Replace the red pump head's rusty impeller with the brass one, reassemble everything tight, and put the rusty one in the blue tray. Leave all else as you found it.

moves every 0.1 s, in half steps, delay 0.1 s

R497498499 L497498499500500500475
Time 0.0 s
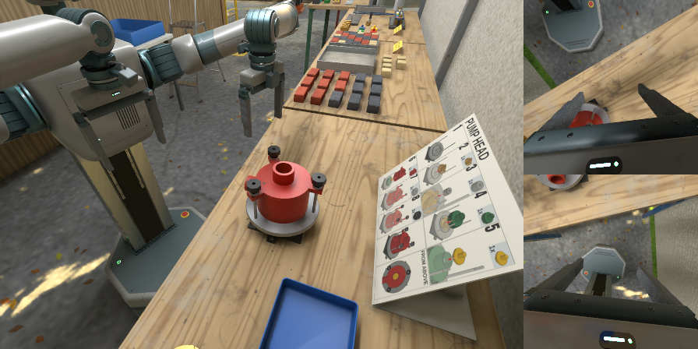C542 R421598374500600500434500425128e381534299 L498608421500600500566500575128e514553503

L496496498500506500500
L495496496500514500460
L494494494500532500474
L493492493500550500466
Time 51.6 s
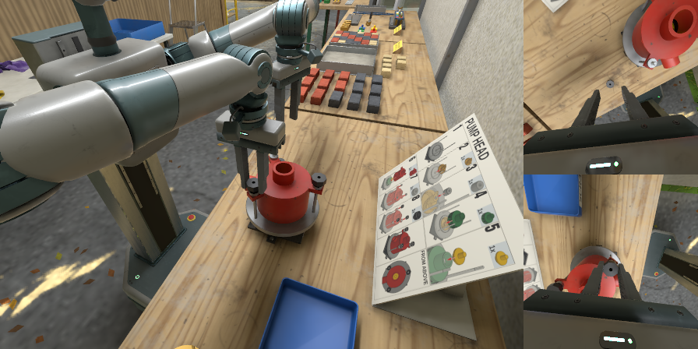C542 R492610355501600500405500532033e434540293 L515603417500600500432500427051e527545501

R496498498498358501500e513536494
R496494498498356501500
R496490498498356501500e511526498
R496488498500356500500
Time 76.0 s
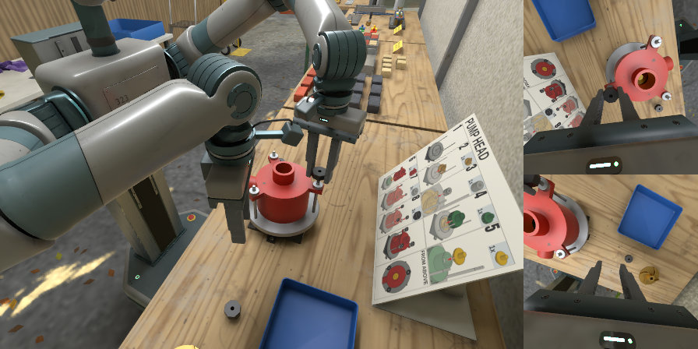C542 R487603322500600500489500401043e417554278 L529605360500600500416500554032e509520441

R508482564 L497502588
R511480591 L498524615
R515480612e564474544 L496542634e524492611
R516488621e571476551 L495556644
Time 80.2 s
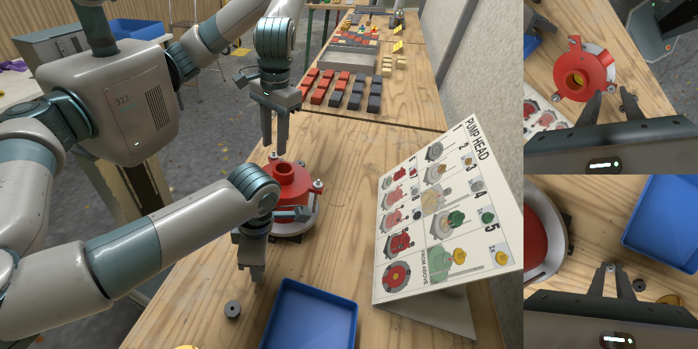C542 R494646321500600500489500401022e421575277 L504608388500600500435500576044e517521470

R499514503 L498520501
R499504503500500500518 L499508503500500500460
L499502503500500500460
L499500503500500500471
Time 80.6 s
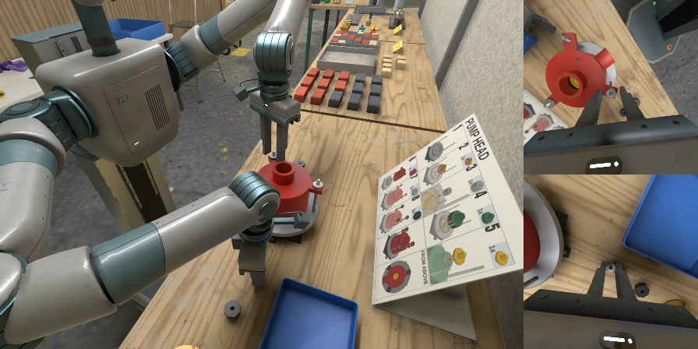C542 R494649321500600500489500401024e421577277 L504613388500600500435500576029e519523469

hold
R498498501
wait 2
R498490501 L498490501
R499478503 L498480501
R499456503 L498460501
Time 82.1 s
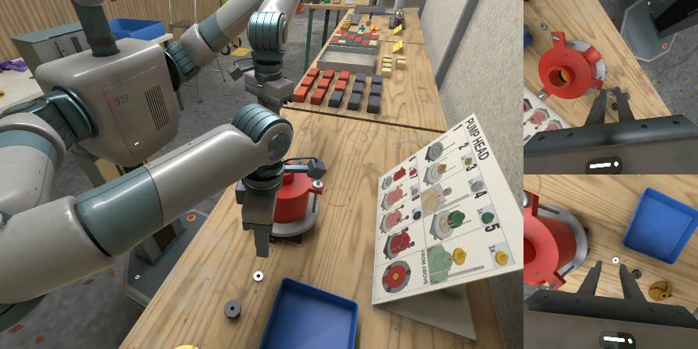C542 R499619327500600500484500401043e427562282 L501607399501600500436500577021e517519481

R576404584500510500500e588438584 L470610593
R584424593500508500500e592446595 L473622577501502502500
R590442599499508498500 L479626559500502500500
R589470597499508498500 L485618539500502500500
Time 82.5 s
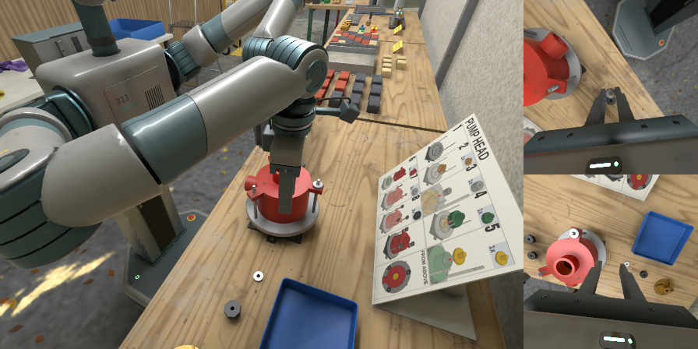C542 R511602340500600501479501402043e441551295 L496624415500600500436500577021e520527490

R585494590499508498500 L488604522
R568524572499506498500 L492582510
R549548554499504498500 L495560503
R527564530 L497542499
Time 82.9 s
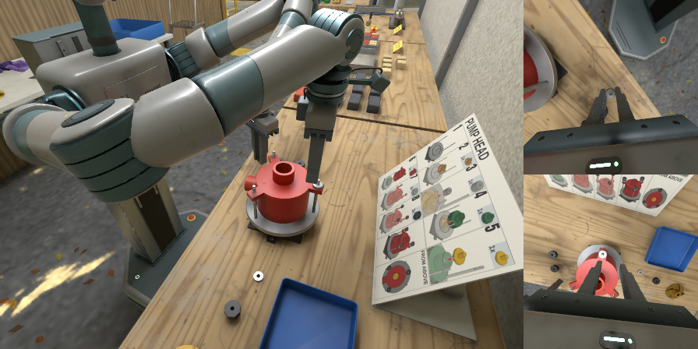C542 R526599356499600500474500403043e455548312 L494643420500600500437500578021e526537489

R511568514501502497500 L497528499
R500558504 L497516499
R497540499 L497506499500502500517
R497520499 Le500498496
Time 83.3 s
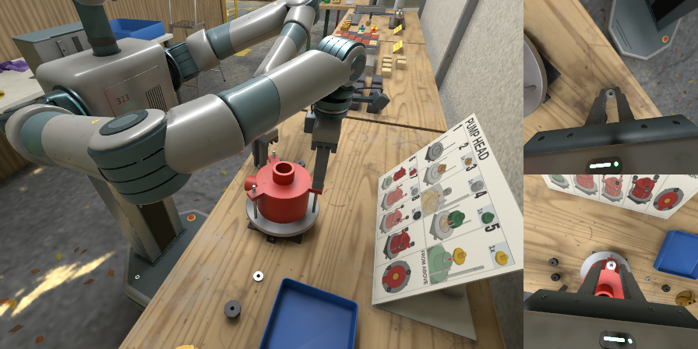C542 R530610360500600500473500404043e459554314 L494649421500600500437500578021e528542487

R497508499 L497500499500500500500
hold
R497498499500500500460
R497498499500500500460
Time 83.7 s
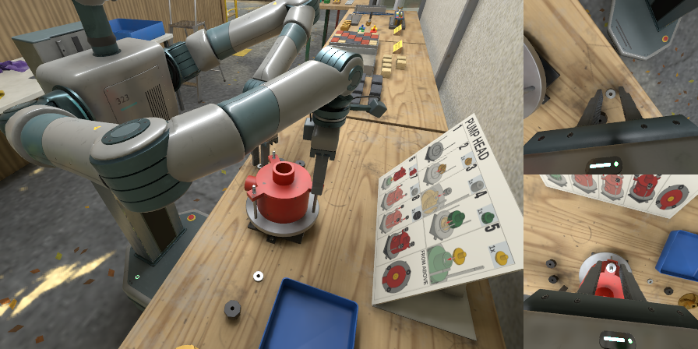C542 R530613360500600500473500404043e459556313 L494650421500600500437500578038e527541486

R497498499500500500473
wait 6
R496500498
hold
hold
hold
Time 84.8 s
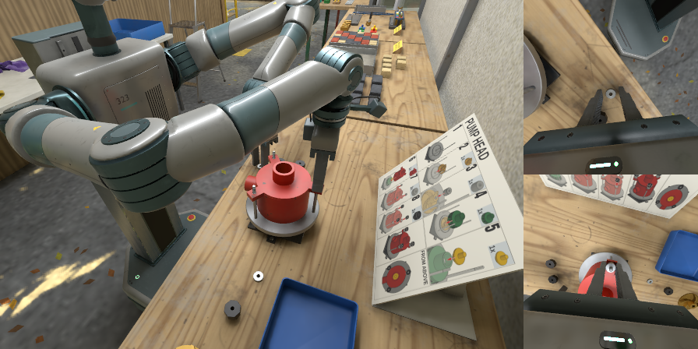C542 R530613360500600500473500404023e459556313 L494650421500600500437500578038e527541486

R497488499 L497490499
R497476499 L499478498
R496452500 L499456498
R492436498 L498434497500500500512
R478438488 L501410487
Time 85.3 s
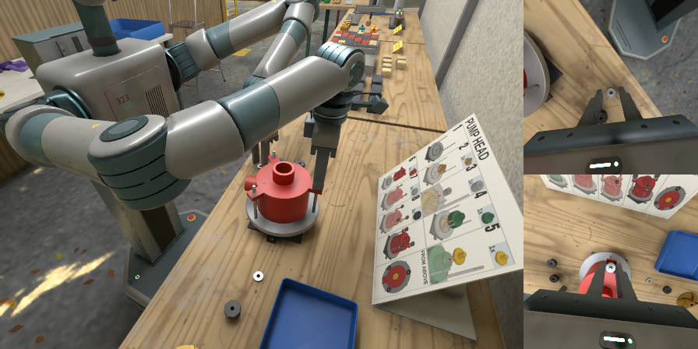C542 R530610360500600500473500404023e459554314 L494647420500600500437500578038e527539487

R462452475 L505388475500500500512
R436484453e454490444 L509374459
R415512436 L512368442500500500511
R400540422 L515370428e468438469
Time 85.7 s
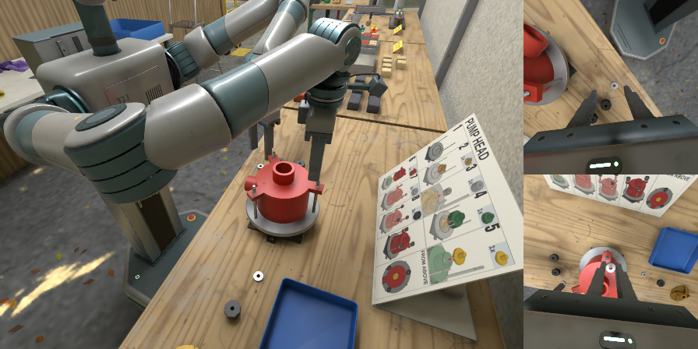C542 R525602356501600500473500404023e455550310 L495630417500600500437500578062e522530491

R389558417 L519374419
R385574415 L522382409
R386584416 L526390400
R388590420 L529400391
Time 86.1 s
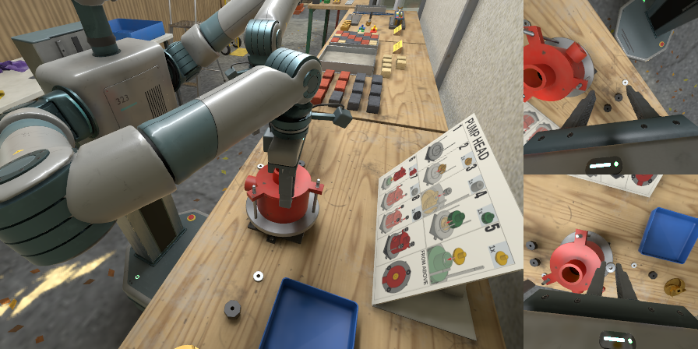C542 R508610343501600500473500404023e440555292 L499608404500600500437500578073e517520485

R392594422 L530412385
R397598426e397558433 L531434382
R403602432e398556442 L530458385
R417600442 L529492398
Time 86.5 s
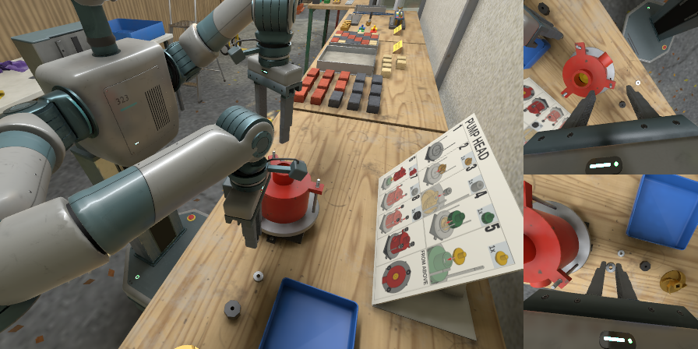C542 R490627329501600500473500404023e422565278 L504593385499600500437499578073e514516469

R435592454 L525524417e497522414
R458576472 L518562443
R478562488 L512586466
R492544498 L506594487
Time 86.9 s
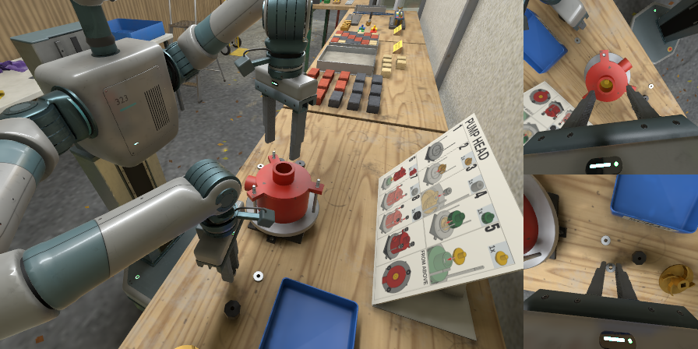C542 R478643319500600500473500404023e408573271 L509595369499600501437499578073e513518454

R498530501 L502586496
R498516501 L501564502
R498508501500500500516 L497544502
R498502501
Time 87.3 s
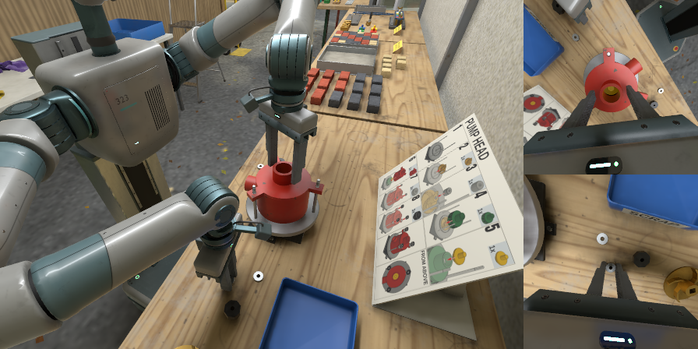C542 R477649319500600500473500404023e407577271 L510610367500600500437500578073e516525450

L499510503
L499502503
L499500503500500500460
L499498503500500500460
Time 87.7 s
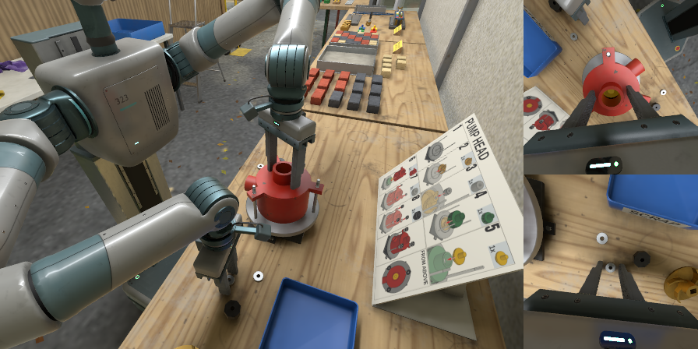C542 R477650319500600500473500404039e407577271 L510613367500600500437500578073e517527450

L499498503500500500460
L499498503500500500490
L499498503500500500490
L499498503500500500490
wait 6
L500498504
hold
hold
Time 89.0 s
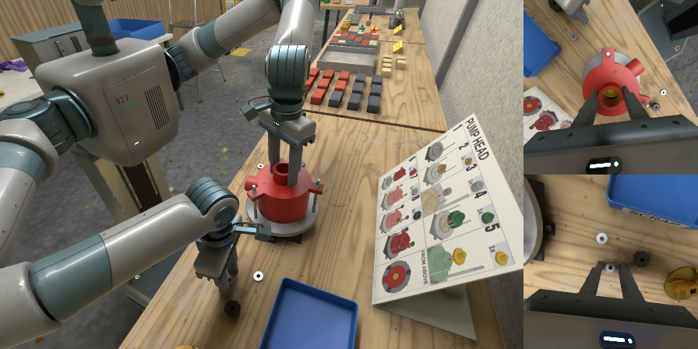C542 R477650319500600500473500404039e407577271 L510613367500600500437500578054e517527450

L500490504
L500478504e493490500
L499464503
L499448503
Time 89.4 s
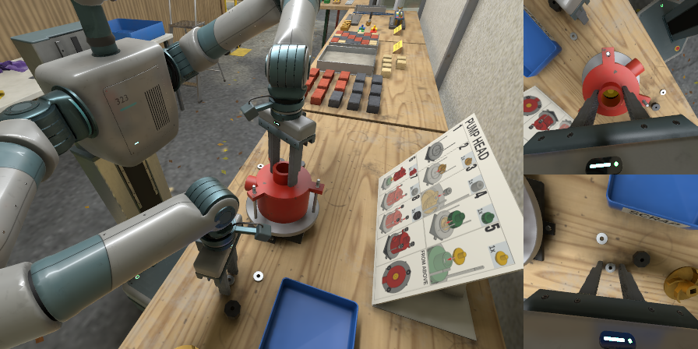C542 R477650319500600500473500404039e407577271 L510613367500600500437500578054e517527450

L499434503
R499498503 L499424503
R499490503 L499408503
R499478503 L499386503e474460505
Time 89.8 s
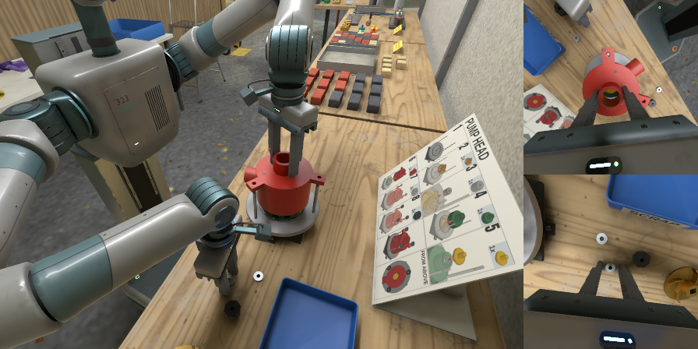C542 R477650319500600500473500404039e407577271 L510604367500600500437500578054e515523451

R499456503 L499372503e469454503
R499432506500500500530 L499366506e468454502
R501404509500502500500 L508376512e473462506
R506384513500504500540 L523388521e480470510
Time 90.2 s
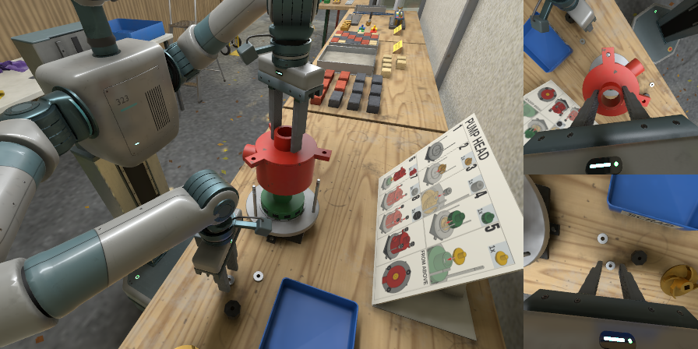C542 R477644319500600500473500404054e407574271 L510585367500600500437499578054e510515453

R512368523500504500530 L547416536e494486520
R519360533500504500535 L568446549e509500532
R528358546 L588486562e527518545
R537362557498504501500 L602518572e539534553
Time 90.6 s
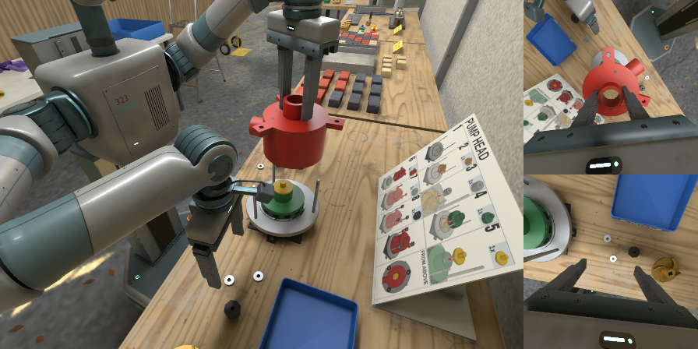C542 R479623322500600500471501404128e410564273 L516570372500600500437500578054e508511457

R547374572 L607550576e546546556
R554388587500504500500 L604572576e548556555
R561406598500504500500 L597588568e546560549
R570424607500504500500 L589598564e545564544
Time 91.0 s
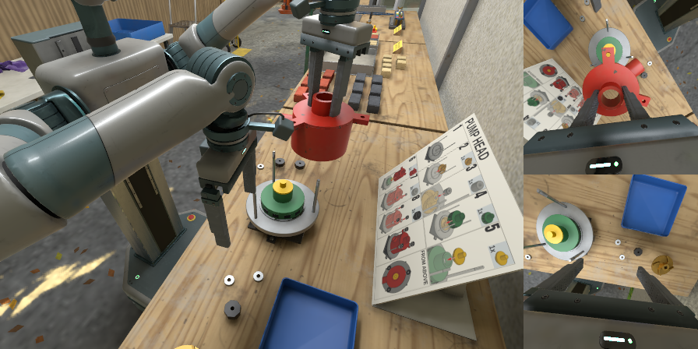C542 R486602332500600500469500405128e421551281 L534577384500600500437500578054e515518467

R575450616500504500500 L580606558e542566539
R578476621500504500500 L571614554e539568534
R575512616 L561620546e536572527
R566542602499504498500 L548622538e534570519
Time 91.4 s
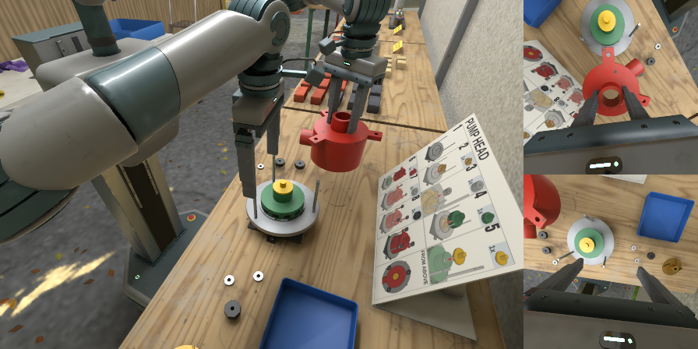C542 R499592351499600500467500406128e438542295 L549596394500600500437500578054e522528475

R549572576 L533614526e528564510
R531590551 L520598516e523554502
R514602525 L506574506e517544496
R502608511 L498554501e512532492
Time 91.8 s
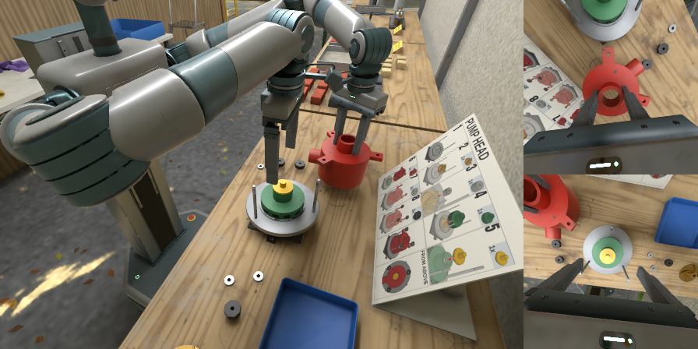C542 R509602366499600499465499406128e450546306 L557617399500600500437500578054e527539479

R497610502 L496536500e509524492
R496610500502500499500 L496522500e506516491
R497600499 Le505512492
R497586499 L497506499500500500516
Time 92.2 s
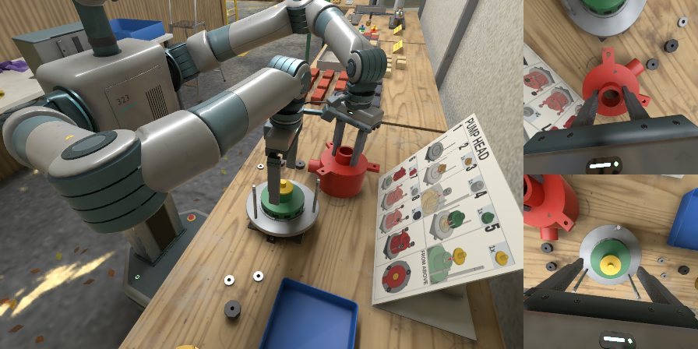C542 R510621367500600500465499406128e452556305 L557625399500600500437500578054e529543479

R497564499 L497502499
R497542499
R497522499 L498500501
R498508501500500500460
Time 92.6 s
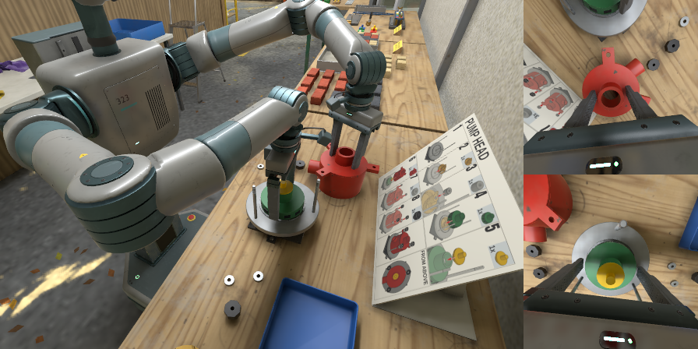C542 R510633367500600500465500406128e453564304 L557626399500600500437500578070e529544479

R497500499500500500460
R497498499500500500460
R497498499500500500490
R497498499500500500490
R497498499500500500490
hold
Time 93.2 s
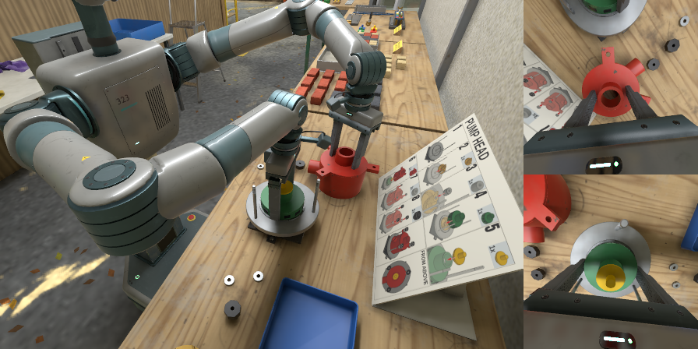C542 R510635367500600500465500406116e453564304 L557626400500600500437500578070e529544479

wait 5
L496498498
hold
hold
L496496498
hold
hold
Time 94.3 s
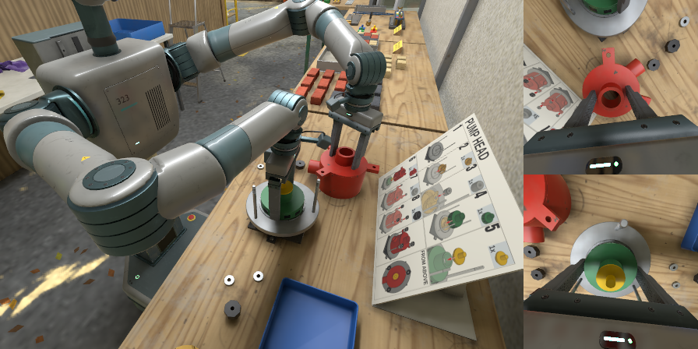C542 R510635367500600500465500406116e453564303 L557626399500600500437500578070e529544479

hold
R498490501
R498480501
R498462501 L498490501
R497444499 L497476502
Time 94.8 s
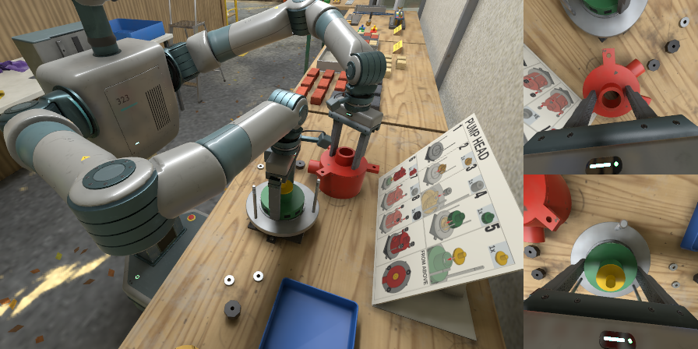C542 R510634367500600500465500406116e453564304 L557626399500600500437500578070e529544479

R497418499e494452506 L497452502
R496400500 L496432500500504500500
R492380498 L490424495500526500500e489470490
R485370495 L481426489500554500500e490474485
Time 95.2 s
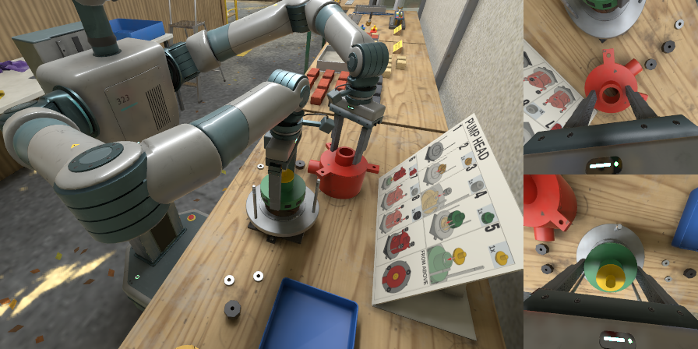C542 R510622367500600500465500406116e452557304 L557620399500600500438500578070e528541479

R467370483 L471442481500590500500e494486483
R448380472 L460458476500614500492e500500481
R422402457 L453472471502632499500e503510479
R401428447 L448482467502638499491e505516475
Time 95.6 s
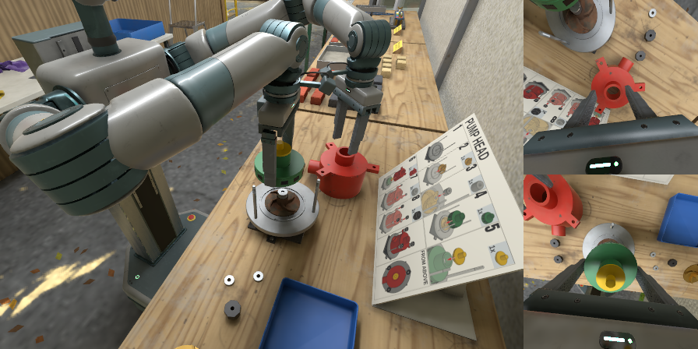C542 R506601365500600500465500406116e448545304 L553610397500600500476500597062e526538478

R383462437 L447490465500642500500e506518472
R374494431 L447496465500642500491e508522471
R372530431 L447502465500642500500e508524471
R378560433 L447504465500642500500e508526468
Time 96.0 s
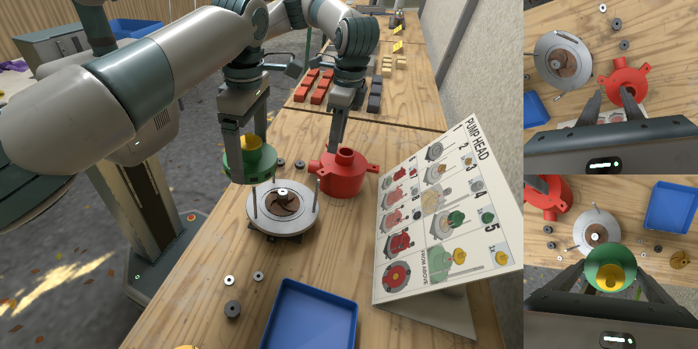C542 R488592355501600500465500406116e433541292 L544608391500600500555500584044e527540475

R388592441 L447508465500644500500e507528467
R404614450 L448508467500644500500e506526465
R422630460 L449512469500644500500e506528465
R438638471 L449512469500642500500e506530465
